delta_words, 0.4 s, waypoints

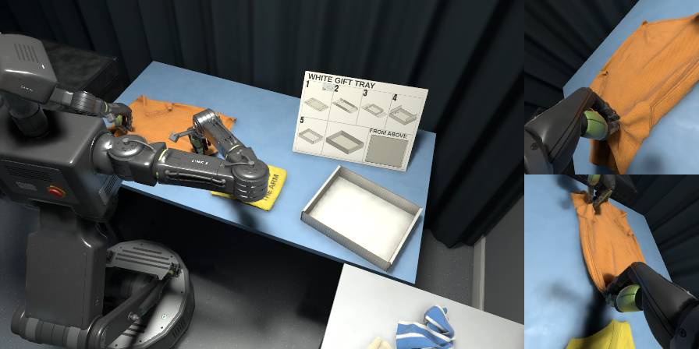R -206 1011 921, 8 99 -8, -49 11 86, 0, tips 12 43 124, 21 50 125, 1 52 126, -12 47 122, -27 49 109. L -497 1040 1060, 0 100 2, -59 2 -81, 0, tips 15 -37 125, 22 -51 126, 4 -51 126, -12 -47 122, -27 -49 109. Base. Camera 1892, 1 78 63, 100 -1 0

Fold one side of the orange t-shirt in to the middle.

R right 0t508535481i497480490m504488493r500500500l500500500 L right 1 up 3 away 2 tipaway 0t505462480i497522489m500510494r500500500l500500500 B500500500
